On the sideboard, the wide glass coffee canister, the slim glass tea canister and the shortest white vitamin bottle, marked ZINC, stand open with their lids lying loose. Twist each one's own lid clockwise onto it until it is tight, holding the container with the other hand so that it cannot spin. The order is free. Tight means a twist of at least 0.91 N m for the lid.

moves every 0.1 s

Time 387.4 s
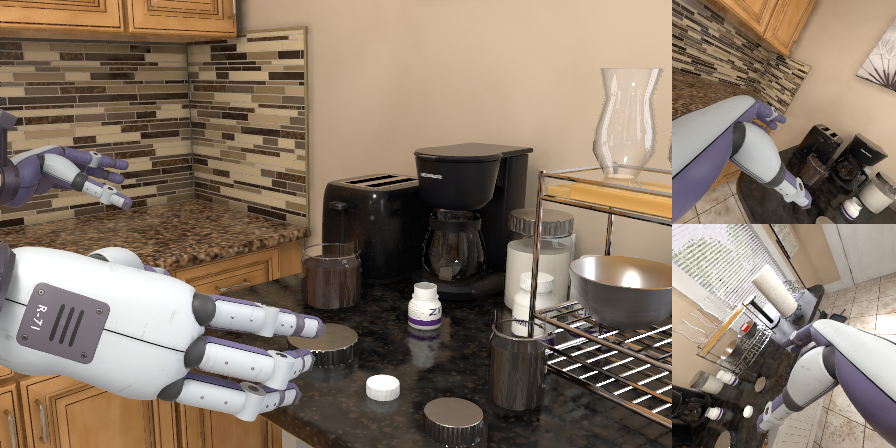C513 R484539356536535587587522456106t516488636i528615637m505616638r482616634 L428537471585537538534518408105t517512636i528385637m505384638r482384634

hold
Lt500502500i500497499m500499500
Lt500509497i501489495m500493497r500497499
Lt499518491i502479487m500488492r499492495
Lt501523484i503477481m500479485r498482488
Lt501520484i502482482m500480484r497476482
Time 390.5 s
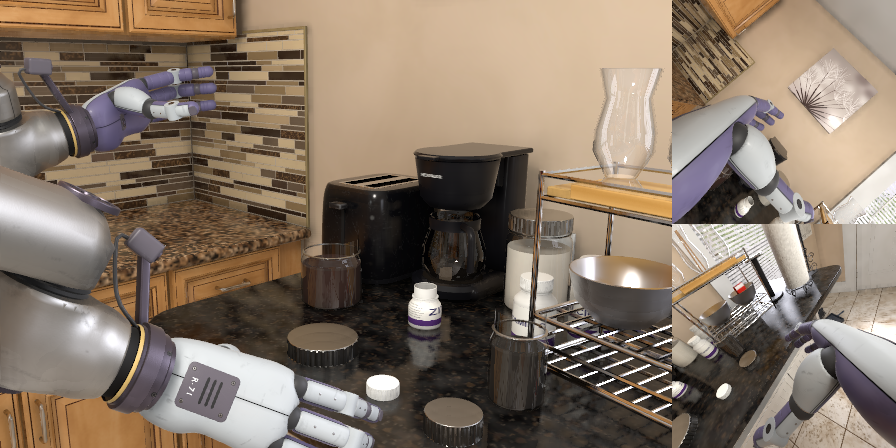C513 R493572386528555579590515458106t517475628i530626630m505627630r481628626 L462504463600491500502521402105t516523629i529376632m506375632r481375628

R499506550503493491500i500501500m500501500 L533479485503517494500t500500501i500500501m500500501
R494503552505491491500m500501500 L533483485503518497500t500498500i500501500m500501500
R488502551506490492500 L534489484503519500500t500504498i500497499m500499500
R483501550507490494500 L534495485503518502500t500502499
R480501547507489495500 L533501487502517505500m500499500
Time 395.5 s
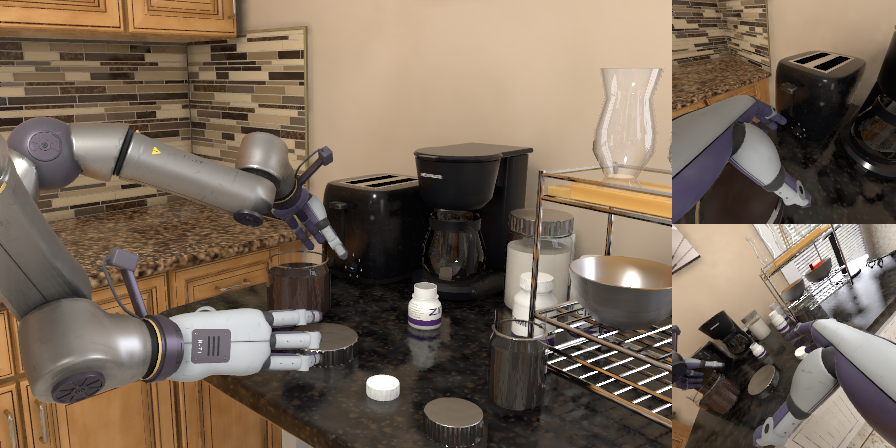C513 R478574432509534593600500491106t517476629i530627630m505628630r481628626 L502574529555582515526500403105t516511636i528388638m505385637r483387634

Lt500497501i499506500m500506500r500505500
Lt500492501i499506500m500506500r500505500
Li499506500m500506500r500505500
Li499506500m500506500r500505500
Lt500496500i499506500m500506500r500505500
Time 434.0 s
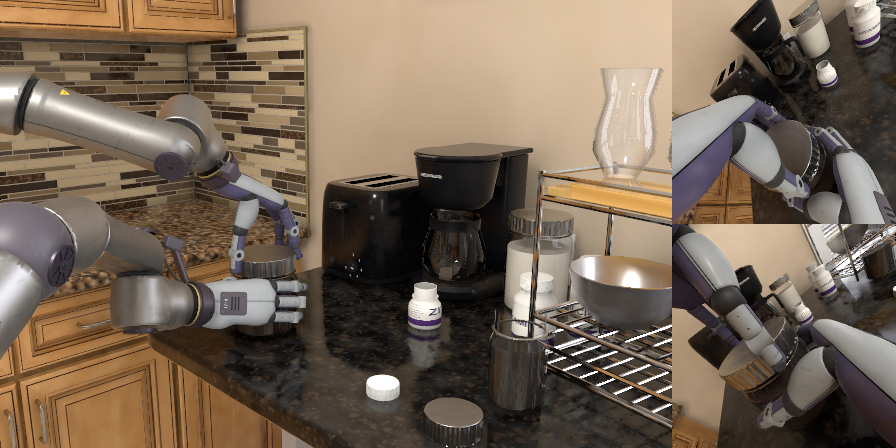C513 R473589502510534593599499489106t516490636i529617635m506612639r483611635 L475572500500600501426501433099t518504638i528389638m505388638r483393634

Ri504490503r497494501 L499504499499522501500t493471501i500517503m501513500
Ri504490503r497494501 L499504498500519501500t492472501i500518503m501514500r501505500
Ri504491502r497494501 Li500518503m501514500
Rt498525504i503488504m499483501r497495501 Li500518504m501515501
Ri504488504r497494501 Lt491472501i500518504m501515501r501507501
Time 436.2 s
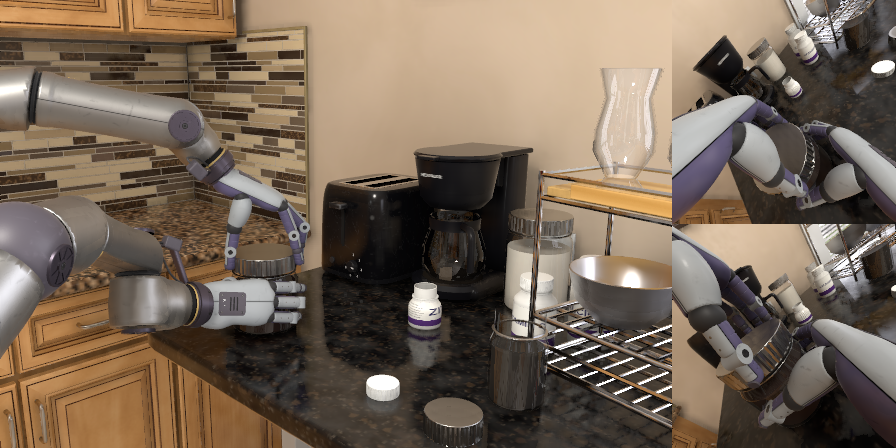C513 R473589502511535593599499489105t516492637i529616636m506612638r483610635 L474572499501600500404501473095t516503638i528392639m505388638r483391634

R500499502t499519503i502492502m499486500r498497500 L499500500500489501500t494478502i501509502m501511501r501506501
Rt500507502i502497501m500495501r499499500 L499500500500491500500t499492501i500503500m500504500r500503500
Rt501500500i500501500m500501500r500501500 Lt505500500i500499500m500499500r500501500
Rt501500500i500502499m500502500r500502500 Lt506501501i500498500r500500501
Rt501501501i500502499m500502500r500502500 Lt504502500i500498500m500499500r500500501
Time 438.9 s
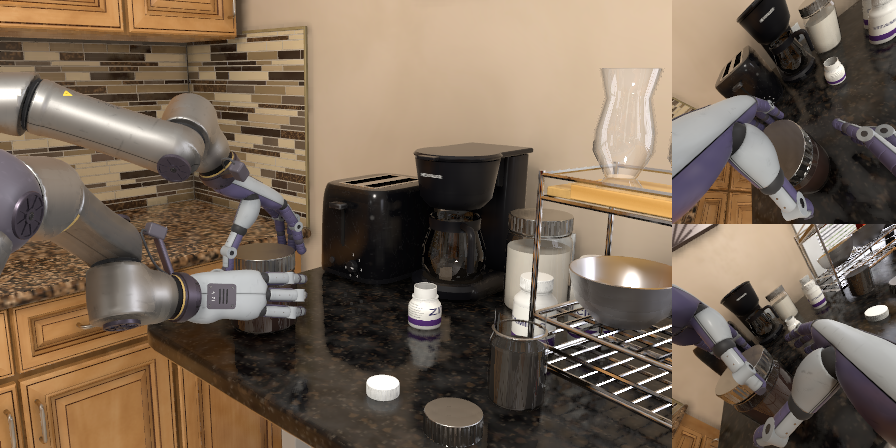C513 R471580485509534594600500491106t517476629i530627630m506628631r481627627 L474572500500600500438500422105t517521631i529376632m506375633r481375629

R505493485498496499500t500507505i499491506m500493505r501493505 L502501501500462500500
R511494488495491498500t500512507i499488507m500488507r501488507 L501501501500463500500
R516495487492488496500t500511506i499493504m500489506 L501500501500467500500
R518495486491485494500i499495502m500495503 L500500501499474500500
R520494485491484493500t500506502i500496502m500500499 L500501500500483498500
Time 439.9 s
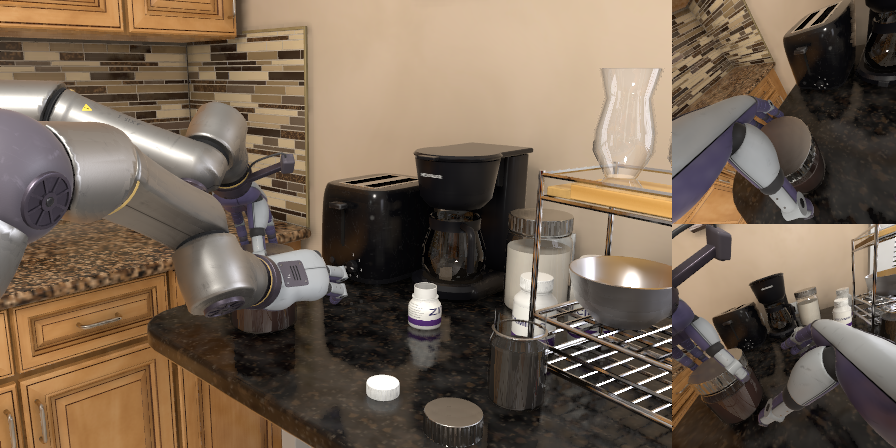C513 R486575469478559578591484538102t517494637i528611639m506613638r482615634 L475572500520598504509502400105t517521631i529375632m505374632r481375629

R517498487492486491500r500500499 L496502499502493484500m500502501
R518499487492486490500m500501500r500501500 L496503499502494483500
R517499487492487490500 L497503499502494483500
R516499488492487490500 L497503498501493484500r500501501
R516500488492487490500 L497503499501494487500t500496502i500499500m500501500r500505503
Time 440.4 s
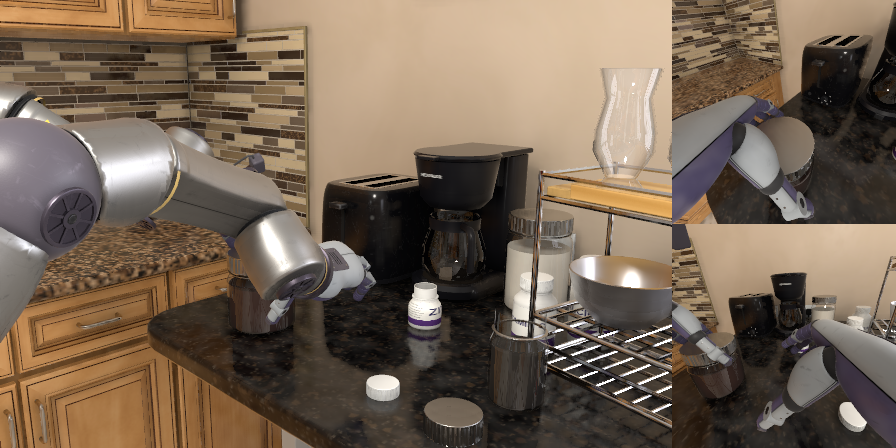C513 R495575462472574561574476563106t517489636i528614637m505615638r482616634 L474573501547587512522501402105t517521631i529375631m506375633r481375629

R516501488492487489500 L498502499501496490500i500499500
R515501489491487489500 L499501499500498494500t500497502i500501500r501505503
R515502489491487489500 Li500501500r500505503
R515502489491488490500 Lt500497502r500505502
R514503489491488490500 Lr500500499
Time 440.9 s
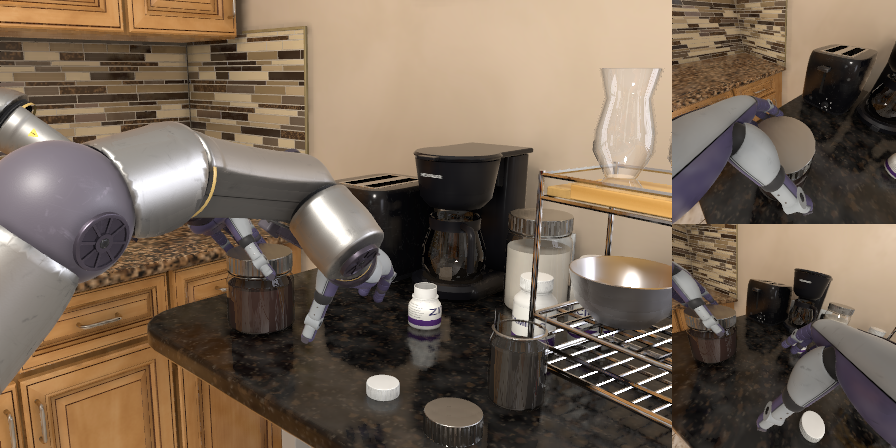C513 R503576455475588541551476583106t517489636i528614637m506615638r482616634 L474574500555582515526500403105t517517633i530374631m505374632r482382633

R513503489490488489500 Lt500496502r500499499
R514504489490488489500 Lt500496502
R513504490490489490500 Lr500499500
R514505490489489490500 Lt500496501
R513505490488489490500 Lt500496501
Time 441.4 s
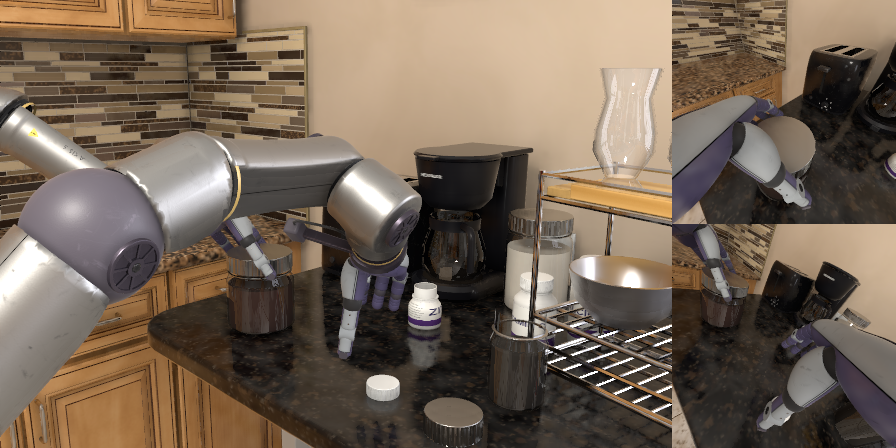C513 R511579448487597519527485595106t517489636i528614637m505615638r482615634 L474574500555582515526500403105t517512636i530374631m505374632r482380632

R513506490488489490500
R512506490489490491500 Lt500499500
R511506491490492492500
R507503494494495495500 L500498500t500501500
L500495500t500503499
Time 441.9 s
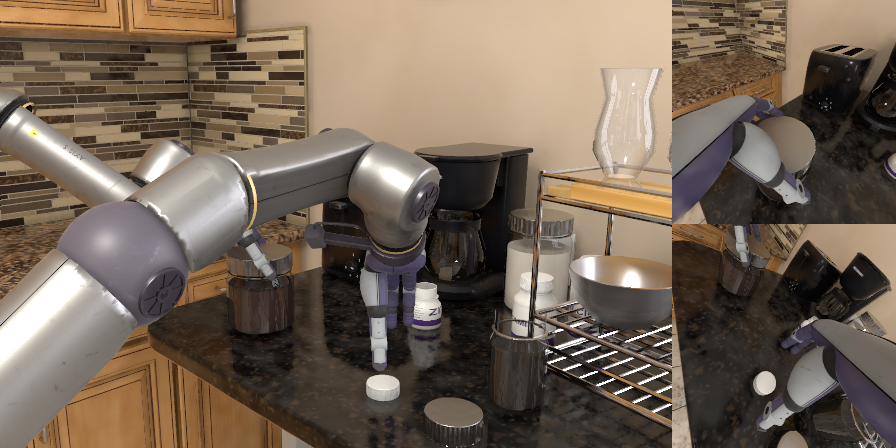C513 R517582442500600501509499600106t517489636i528614637m506615638r482615634 L474573500555582515526500403105t516509636i530374631m505374632r482380632

L503491503t500504498i500502501
L507488507t500495500i500506502m500504501r500502500
L514489515t500482503i499512504m500508502r500504501
L522493523t501471503i499516505m500510502r500504501
L528497530t500509499i500498500m500501502r500502502
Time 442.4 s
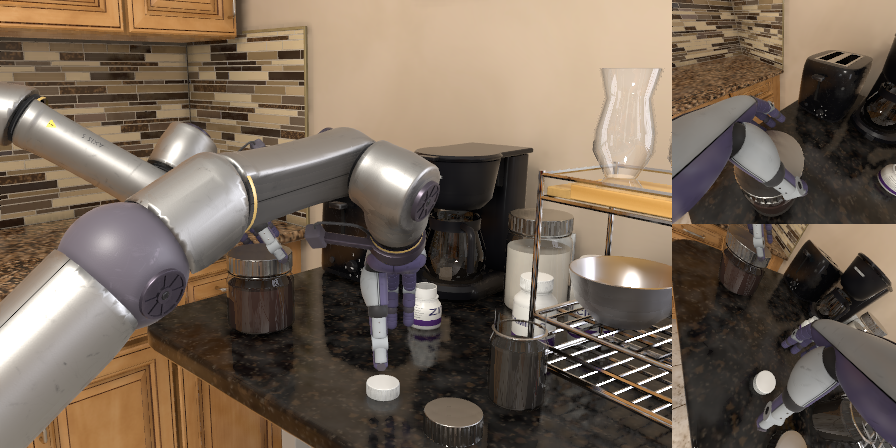C513 R518582442500600500509500600106t517489636i528614637m506615638r482615634 L480569506555582514525499403096t517497638i528386635m505382634r482383633

L531499533t499521495i501494500m500500502r500502501
L532500535i500499502m500500502r501505501
L532500534t500510496i500501501m500503502r501506500
L527503529i499505503m500504502r500505500
L522506522i500503501m500504501r500505500
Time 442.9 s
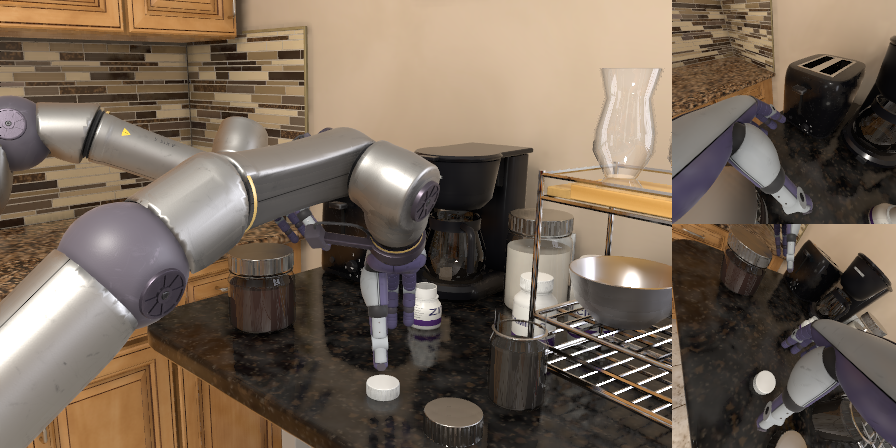C513 R518582442500600501509500600106t517489636i528614637m506615638r482615634 L496569523555582513525499403105t517517633i529384637m506384637r483390634

L513508514m500504501r500505500
L506511507i500503501m500505500r500505500
L502509503i499506501m500505500r500505500
L501507500i499506500m500504500r500505500
Lm500505500r500505500
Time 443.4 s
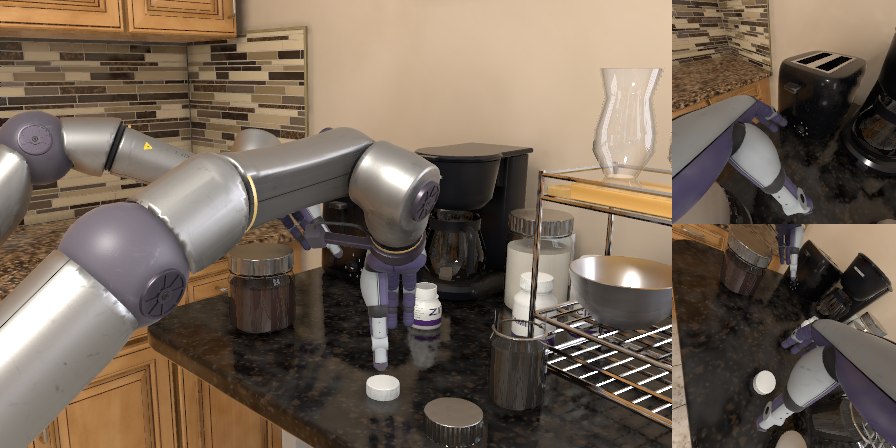C513 R518582442500600500509500600106t517489636i528614637m506615638r482615634 L500574527555582514526499403105t516517633i528392639m506391638r484397634

L500501500i500503500m500505500r500505500
Li500505500m500505500r500505500
Lm500505500r500505500
Li500504500m500505500r500505500
Li500504500m500505500r500505500
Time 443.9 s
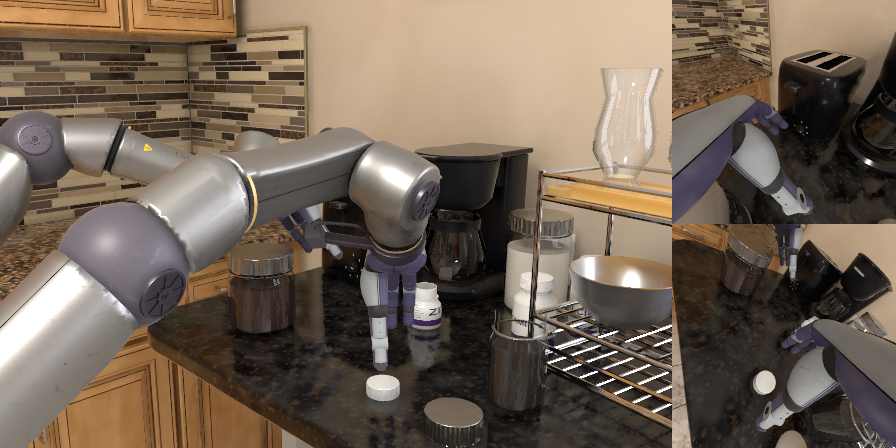C513 R518582442500600500509500600106t517489636i528614637m506615638r482615634 L500574527555582514526500403102t517517633i527398638m506399638r484405634

Li500504500m500505500r500505500
Li500504500m500505500r500505500
Li500504500m500505500r500505500
Li500504500m500505500r500505500
Li500504500m500505500r500505500
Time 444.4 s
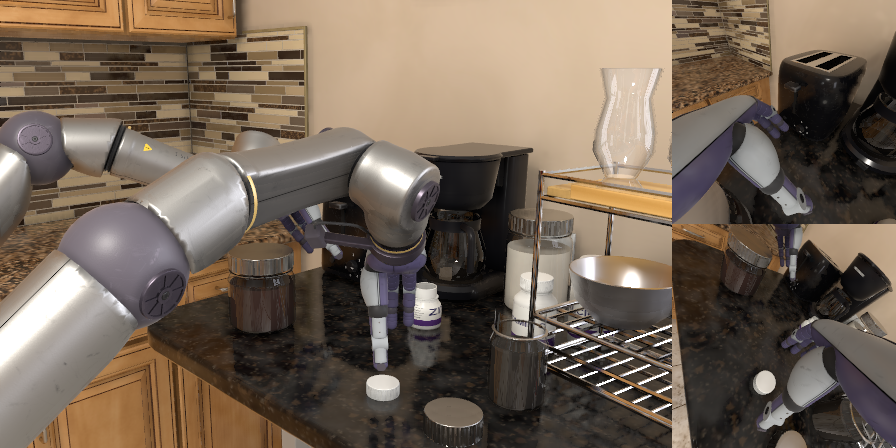C513 R518582442500600500509500600106t517489636i528614637m506615638r482615634 L500574527555582514526500403095t516517633i527405638m505407638r485413634

Li500504500m500505500r500505500
Li500504500m500505500r500505500
Li500504500m500505500r500505500
Li500505500m500505500r500505500
Li500505500m500505500r500505500
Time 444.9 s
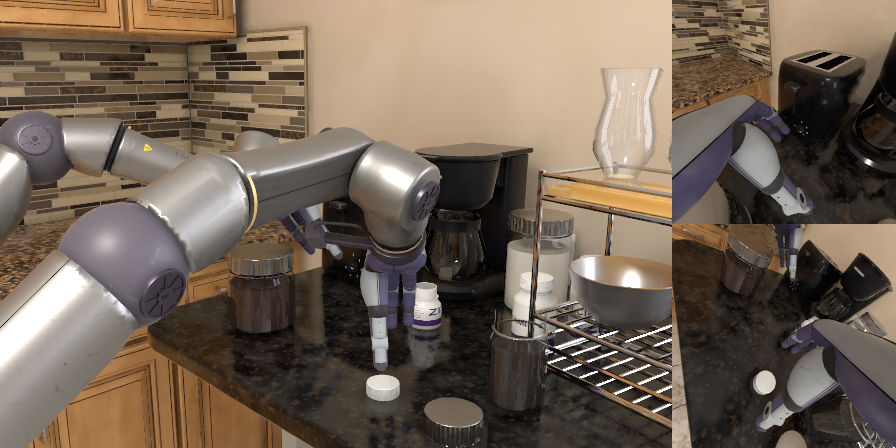C513 R518582442500600500509500600106t517489636i528614637m505615638r482615634 L500574527555582514526500403088t516517633i526411638m505415638r486421634

Li500505500m500505500r500505500
Li500505500m500505500r500505500
Li499506500m500505500r500505500
Li499506500m500505500r500505500
Li499506500m500505500r500505500
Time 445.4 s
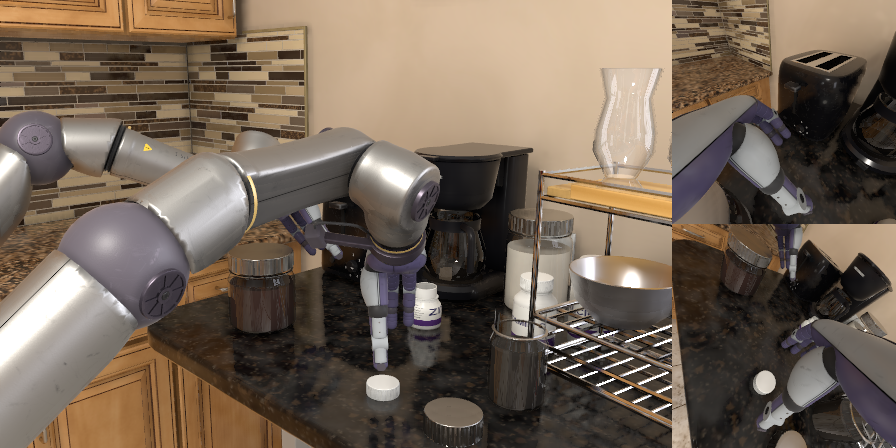C513 R518582442500600500509500600106t517489636i528614637m505615638r482615634 L500574527555582514526500403079t517517633i525420638m505423638r486429634

Li499506500m500505500r500505500
Li499506500m500505500r500505500
Li499506500m500505500r500505500
Li499506500m500505500r500505500
Li499506500m500505500r500505500
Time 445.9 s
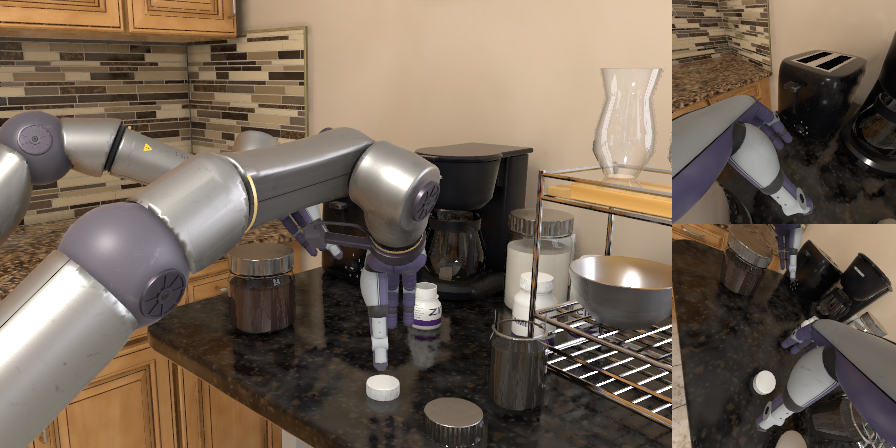C513 R518582442500600500509500600106t517489636i528614637m506615638r482615634 L500574527555582514526500403071t517518633i524429638m506431638r487437634

Li499506500m500505500r500505500
Li499506500m500505500r500505500
Li499506500m500505500
Li499506500m500505500
Li499506500m500505500
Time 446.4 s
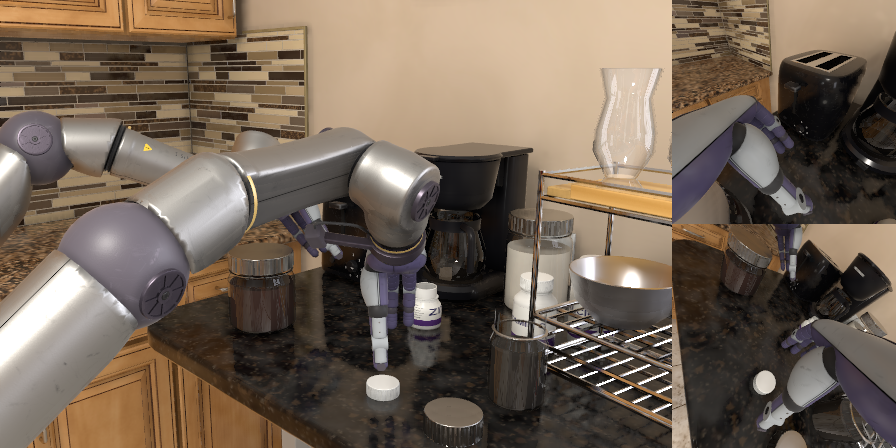C513 R518582442500600500509500600106t517489636i528614637m505615638r482615634 L500574527555582514526500403062t517518633i523439638m506439638r488443634

Li500505500m500505500
Lt500489503i499507497m500503498
Lt500499501i500502500m500502500
Lt500497502m500501500
Lt500500502
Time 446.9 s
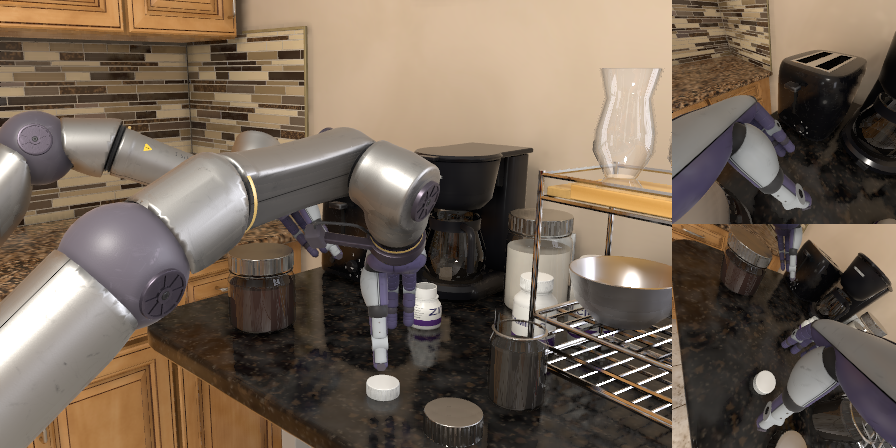C513 R518582442500600500509500600106t517489636i528614637m506615638r482615634 L500574527555582514526500403053t516514634i523445638m506444638r488443634

Lt500496502
Lt500496501
Lt500496501
Lt500496500
Lt500493500
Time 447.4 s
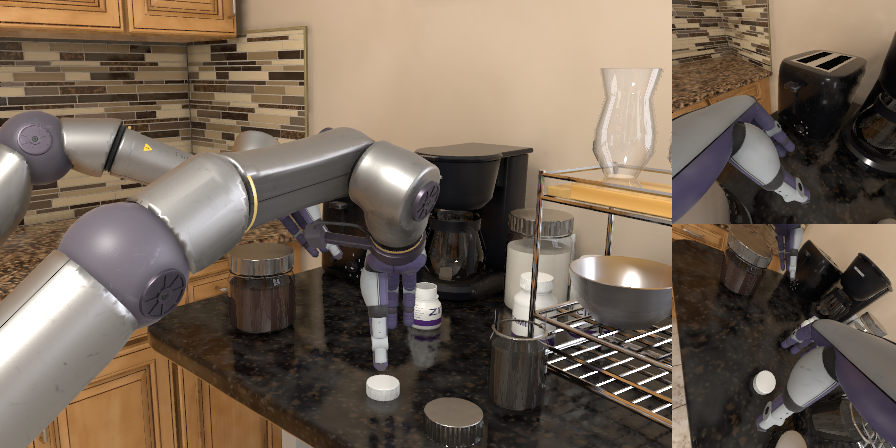C513 R518582442500600500509500600106t517489636i528614637m505615638r482615634 L500574527555582514526500403046t517507637i523444638m506444638r488443634

Lt500494500
Lt500494500
Lt500494500
Lt500493500
Lt500492500
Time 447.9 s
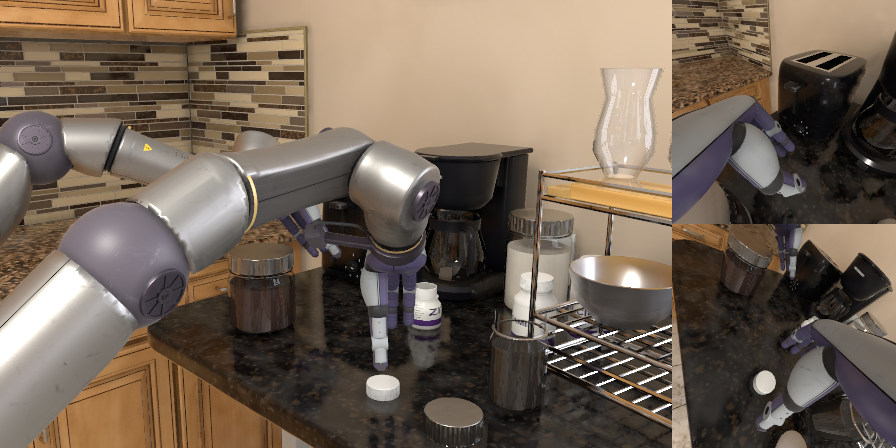C513 R518582442500600500509500600106t517489636i528614637m506615638r482615634 L500574527555582514526500403035t517496637i523444638m506444638r488443634

Lt500490500
Lt500487500
Lt500485500
Lt500486500
Lt500488500
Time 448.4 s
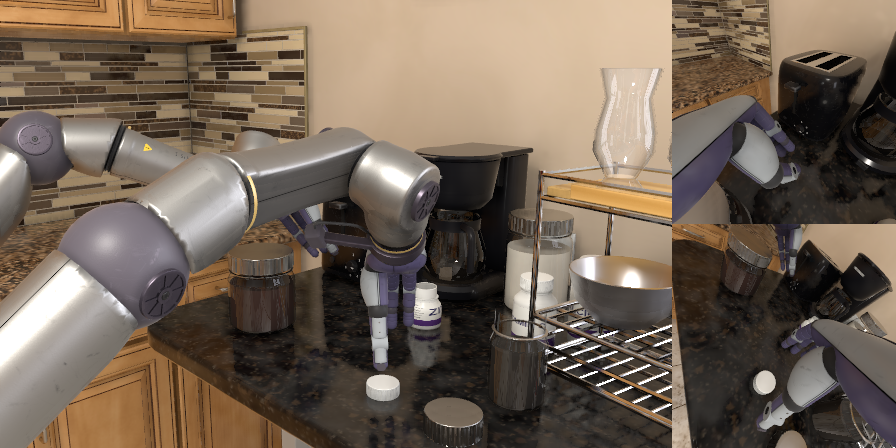C513 R518582442500600500509500600106t517489636i528614637m505615638r482615634 L500574527555582514526500403016t517477637i523444638m505444638r488443634

Lt500490500
Lt500491500
Lt500492500
Lt500493500
L498498499499501499500t500496500i501490500m500490500r499493500
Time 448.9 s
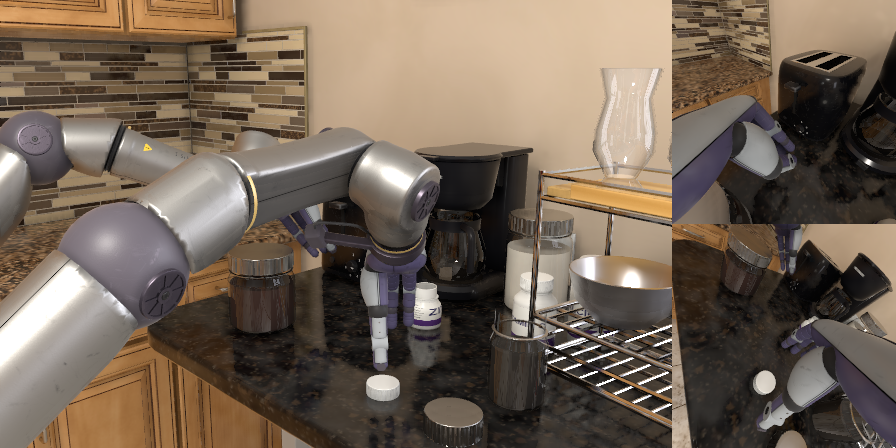C513 R518582442500600500509500600106t517489636i528614637m505615638r482615634 L500574527555582514525499403003t517464637i523444638m505444638r488443634

L490491496496503496500t500504500i502484501r499486500
L480483494492505493500t500511500i502482500m500486500r498482500
R500500500 L474478492490508490500t500516500i501485499m500486500r498483500
L473477490490509489500t500518500i502484499m500484500r498482500
L471477489490508487500t500518500i502481499m500482500
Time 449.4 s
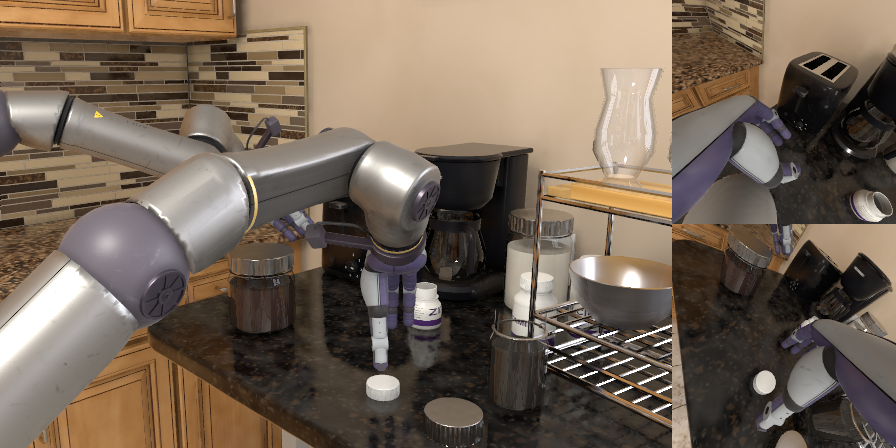C513 R518582442500600501509500600106t517489636i528614637m506615638r482615634 L489563522569572495512482402046t517482637i525417638m506420638r485416634

L471479489490507486500t500518500i502480500m500479500r498482500
L471481489492507485500t500518500i502481500m500478500r498482500
L473484488493506484500t500514501i502483500m500479500r498480500
L473485487494505483500t500515499i501487500m500481500r499484500
L474487487496504484500t500518494i502484495m500482496r498482496
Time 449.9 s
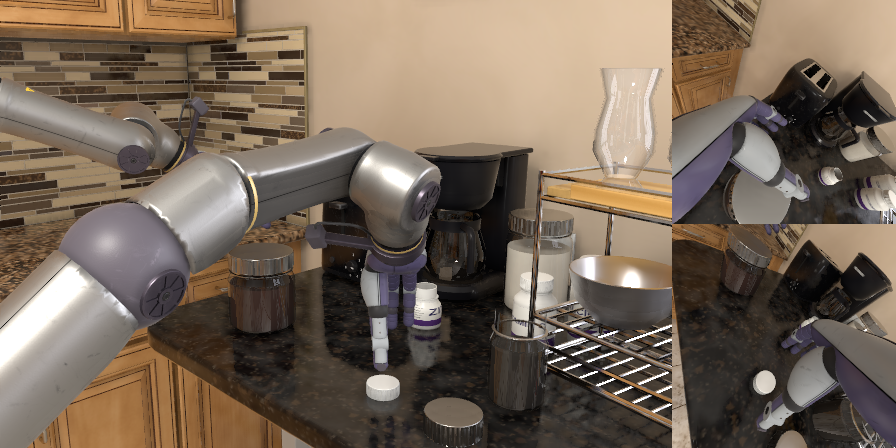C513 R518582442500600501509500600106t517489636i528614637m506615638r482615634 L475553515586547478494468406103t517508637i528389638m505387638r483389634

L476490487497502484500t500518492i502483492m500487494r498481492
L479493487498500484500t501516491i502486492m500486492r499488494
L481496487499498486500t498509494i501490493r499491495
L483498488500497488500t499504497i500496497
L485500488500496488500
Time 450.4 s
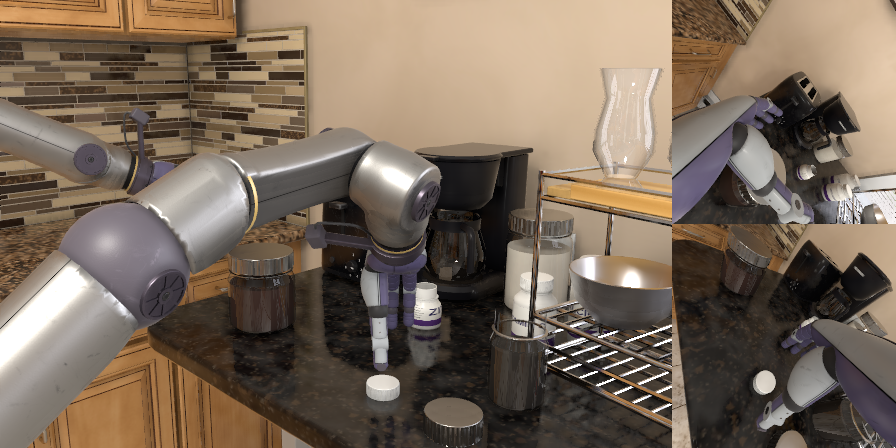C513 R518582442500600501509500600106t517489636i528614637m505615638r482615634 L464548509596521480487469406105t516526627i530371629m506370629r481371626

L485502485501493487500r500499499
L483505483502491487500
L484509484502489490500
L486514485502487493500
L490518484503486497500
